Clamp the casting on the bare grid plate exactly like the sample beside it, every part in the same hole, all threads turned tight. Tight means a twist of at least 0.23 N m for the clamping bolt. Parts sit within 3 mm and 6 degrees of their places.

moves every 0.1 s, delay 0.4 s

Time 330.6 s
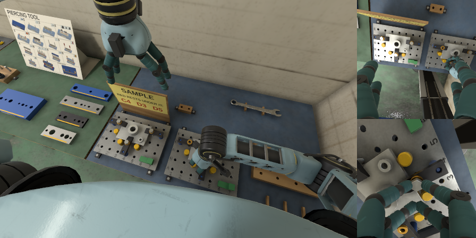C561 R526643282500600500428500431011t518487631i519514630m481505628r481494628e599597261 L479564314500600500599500486112t519566631i519434631m481434631r481566631e407526297

Rt499500500i500501500m500501500r500499500
Rt500498500i500502500m500502500r500498500
Rt500496499i500504500m500504500r500496500
Rt500494499i500507500m500510501r500491501
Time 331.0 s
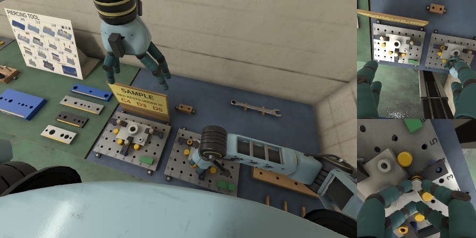C561 R526643282500600500428500431011t519487631i519514630m481505628r481494628e599597261 L479564314500600500599500486112t519566631i519434631m481434631r481566631e407526297

R500500499t500494500m500511502r500490502
Rt500497500i500502500m500510502r500491502
Rr500494501
R499500497500485500500m500504501r500496501
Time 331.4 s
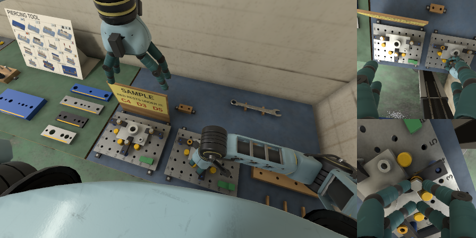C561 R526643282500600500428500431016t518484631i519517631m481507629r481492629e599597261 L479564315500600500599500486112t519566631i519434631m481434631r481566631e407526298

R497500494500463500500
R496499492500444500500
R497499490500436500500
R499499489500434500500
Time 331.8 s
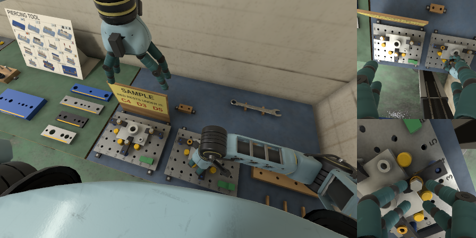C561 R526643282500600500428500431025t518479631i519521631m481518631r481482630e599597261 L479564315500600500599500486112t519566631i519434631m481434631r481566631e407526298

R501500489500433500500
R503500489500433500500e506479516
R505500490500433500500
R507499491500433500500
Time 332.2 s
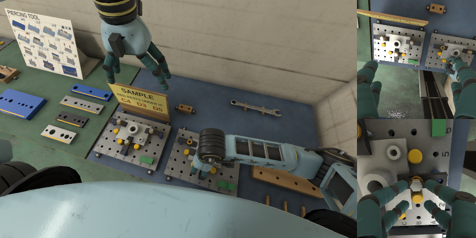C561 R524643279500600500477500403025t518479631i519520631m481520631r481480631e599593266 L479564315500600500599500486112t519566631i519434631m481434631r481566631e407526298

R508499493499434500500
R509499494499434500500
R510500496499433500500
R510500499500433500500
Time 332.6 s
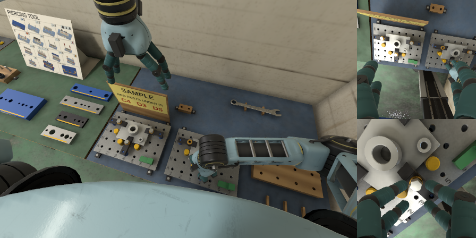C561 R525643276500600501557500418025t518479631i519520631m481520631r481480631e601586271 L479564315500600500599500486112t519566631i519434631m481434631r481566631e407526298

R510499501500433500500
R509499503500433500500
R509499505500433500500
R508500506500433500500e501473510
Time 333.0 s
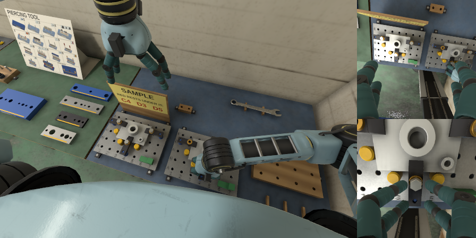C561 R528643274500600500599500486025t518479631i519520631m481520631r481480631e604578275 L479564315500600500599500486112t519566631i519434631m481434631r481566631e407526298

R506500507500433500500e499473511
R504499508500433500500e497476510
R501499509499434500500e494478511
R500499507499448499500
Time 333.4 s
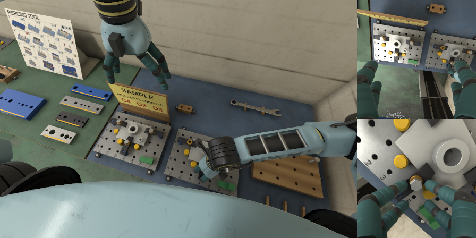C561 R531643275500600500576500564025t518479631i519520631m481520631r481480631e606570277 L479564315500600500599500486112t519566631i519434631m481434631r481566631e407526298

R500500504500470500500
hold
hold
R500499499
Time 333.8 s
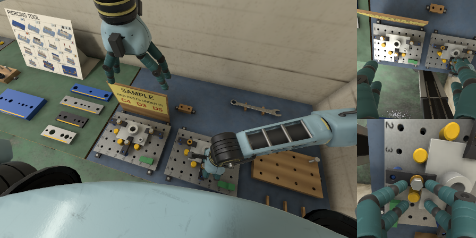C561 R533643278500600500504500600025t518479631i519520631m481520631r481480631e605562281 L479564315500600500599500486112t519566631i519434631m481434631r481566631e407526298

Rm500499500r500501500
Rt500510500i500490500m500495500r500505500
R500500499
Rt500504500i500496500m500495500r500505500
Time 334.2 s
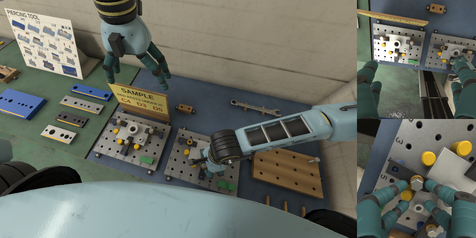C561 R533643279500600500477500597025t518479631i519520631m481520631r481480631e604559282 L479564315500600500599500486112t519566631i519434631m481434631r481566631e407526298

Ri500501500m500495500r500505500
Rm500495500r500505500
Rt500506498i500490497m500493497r500507497
Rt500515494i500477490m500482491r500518491
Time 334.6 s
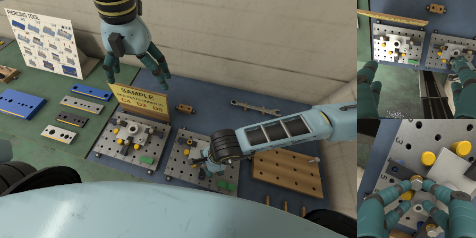C561 R533643279500600500478500597013t518486631i519515631m481516631r481484631e604559282 L479564315500600500599500486112t519566631i519434631m481434631r481566631e407526298

Rt500522490i500467482m500473483r500527483
R500500497500514500500t500522489i500467481m500476485r500524485
R500499493500537500500t500521490i500468482m500479487r500521487
R500499490500555500500t501520490i500469482m500480488r500519488
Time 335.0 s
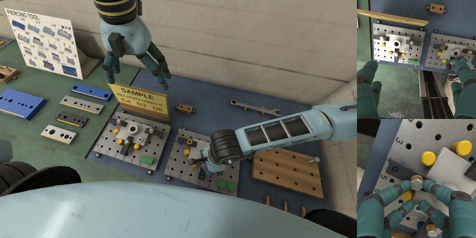C561 R533643279500600500478500597013t518486631i519515631m481510630r481490630e604559282 L479564315500600500599500486112t519566631i519434631m481434631r481566631e407526298

R498500489500564500500t501519491i500470484m500481489r500518489
R496500490500566500500i500471484m500482489
R494499491500567500500m500482490r500517490
R493500493500567500500
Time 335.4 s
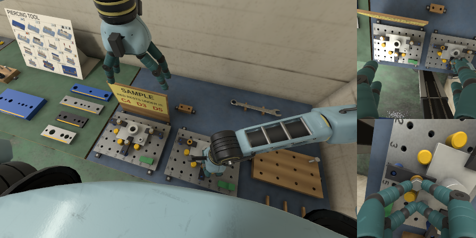C561 R533643278500600500504500600010t518487630i519514631m481505627r481495627e604561282 L479564315500600500599500486112t519566631i519434631m481434631r481566631e407526298

R491500494500567500500t500518491i500472485m500483490
R491500496500567500500
R491500498501567500500
R491500500501567500500t500518492e493520493
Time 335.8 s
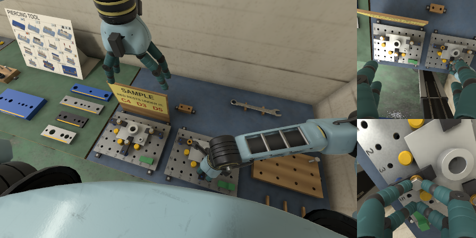C561 R532643275500600500576500565010t519487630i519514631m481505627r481495627e606569278 L479564315500600500599500486112t519566631i519434631m481434631r481566631e407526298

R491500502500567500500
R492500504500567500500
R493500506500567500500
R495500507501567500500
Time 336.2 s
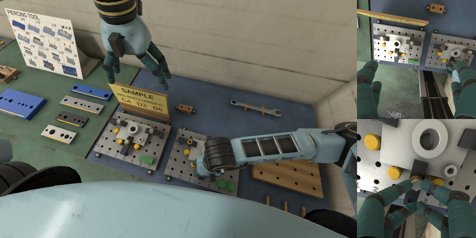C561 R528643274500600500599500488010t519487630i519514631m481505628r481495627e604578275 L479564315500600500599500486112t519566631i519434631m481434631r481566631e407526298

R497500508501567500500
R499500508501566500500
R501500509500566500500
R503500508500567500500
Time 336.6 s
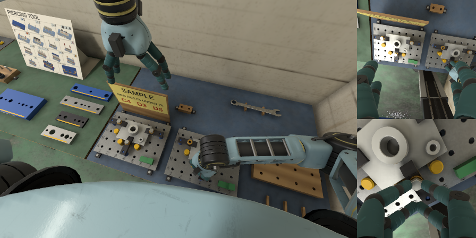C561 R525643276500600499558500418010t519487630i519514631m481505628r481495627e602585272 L479564315500600500599500486112t519566631i519434631m481434631r481566631e407526298

R505500508500567500500i501473486r500516491
R505500505501552500500
R504499502501530500500
hold
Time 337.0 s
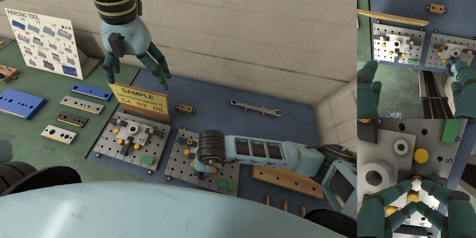C561 R524643279500600500479500402010t519487630i519514631m481505628r481495627e600592267 L479564315500600500599500486112t519566631i519434631m481434631r481566631e407526298

hold
hold
Rt500517493i501474487m500485492r500515492
Rt500508497i500487495m500492496r500507496
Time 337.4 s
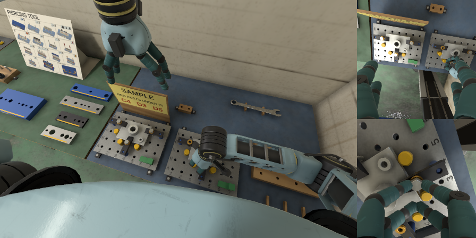C561 R526643282500600500430500429010t518487630i519514631m481505628r481495627e599597261 L479564315500600500599500486112t519566631i519434631m481434631r481566631e407526298

Rt500499500i500501500m500501500r500499500
Rt500498500i500502500m500502500r500498500
Rt500496500i500504500m500504500r500496500
Rt500494500i500505500m500508501r500492501
Rt500494500m500510502r500490502
R500500499t500497500m500510502r500491502
Rm500507502r500493502
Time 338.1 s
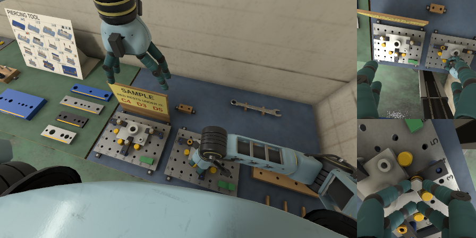C561 R526643282500600500429500430015t518485631i519516631m481507628r481492628e599597261 L479564315500600500599500486112t519566631i519434631m481434631r481566631e407526298

R498500497500486500500
R497500494500463500500m500503501
R496500491500444500500
R497499490500436500500
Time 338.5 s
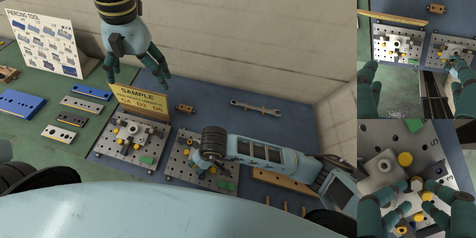C561 R526643282500600500429500429025t518479631i519520632m481517630r481483630e599597261 L479564315500600500599500486112t519566631i519434631m481434631r481566631e407526298

R499499489500434500500
R501499489500434500500e503480517
R503500490500434500500e505479516
R505500490499434499500
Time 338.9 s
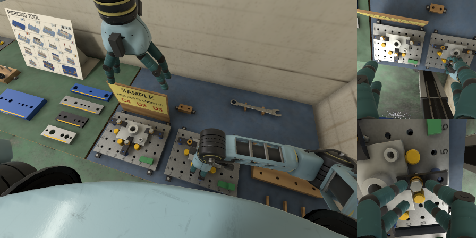C561 R525644280500600500469500405025t518479631i519521632m481520631r481480631e599594264 L479564315500600500599500486112t519566631i519434631m481434631r481566631e407526298

R507499491500434500500
R508499492500434500500
R509500494500434500500
R510500496499434500500
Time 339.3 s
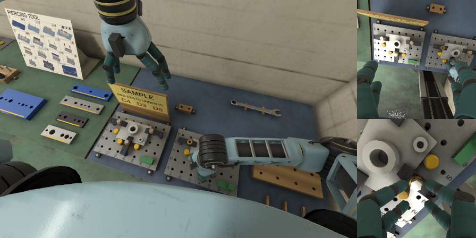C561 R525643276500600501548501412025t518479631i519521632m481520631r481480631e601588270 L479564315500600500599500486112t519566631i519434631m481434631r481566631e407526298

R510500499499434500500
R510499501500433500500
R509499503500433500500
R509499505500434500500e502475509
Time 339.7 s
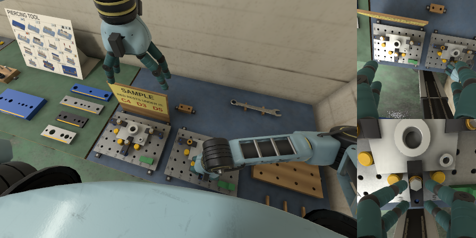C561 R528643274500600501597500476025t518479631i519521632m481520631r481480631e603581274 L479564315500600500599500486112t519566631i519434631m481434631r481566631e407526298

R508499506500434500500e499474510
R506500507500434500500
R504500508500434500500
R502500509500434500500
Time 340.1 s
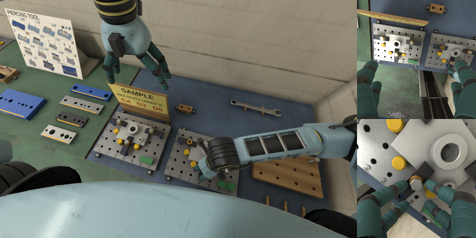C561 R531643275500600500583500556025t518479631i519521632m481520631r481480631e605572277 L479564315500600500599500486112t519566631i519434631m481434631r481566631e407526298

R500499507500448500500
R500499504500470500500
hold
hold
